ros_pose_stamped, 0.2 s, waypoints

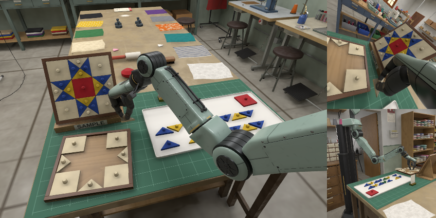R 757 17 86, 0 -1 -100, 97 26 0, 1, tips 20 42 148, 21 70 150, 8 54 76, -14 51 67. Base. Camera 245 339 583, 53 -57 -63, -73 -69 0
pose: {position: {x: 0.7566, y: 0.0174, z: 0.0863}, orientation: {x: 0.609, y: 0.793, z: -0.002, w: 0.003}}
gripper: {position: 0.0009}
thumb: {thumb_x: 0.0197, thumb_y: 0.0420, thumb_z: 0.1485}
index: {index_x: 0.0214, index_y: 0.0696, index_z: 0.1503}
middle: {middle_x: 0.0083, middle_y: 0.0544, middle_z: 0.0758}
ring: {ring_x: -0.0138, ring_y: 0.0515, ring_z: 0.0670}
base: {forward: 0.0000, left: 0.0000, turn_left: 0.000}

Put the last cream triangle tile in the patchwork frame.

pose: {position: {x: 0.7658, y: 0.0445, z: 0.0862}, orientation: {x: 0.545, y: 0.838, z: 0.000, w: -0.002}}
gripper: {position: 0.0004}
thumb: {thumb_x: 0.0208, thumb_y: 0.0521, thumb_z: 0.1454}
index: {index_x: 0.0236, index_y: 0.0596, index_z: 0.1469}
middle: {middle_x: 0.0083, middle_y: 0.0540, middle_z: 0.0759}
ring: {ring_x: -0.0138, ring_y: 0.0515, ring_z: 0.0669}
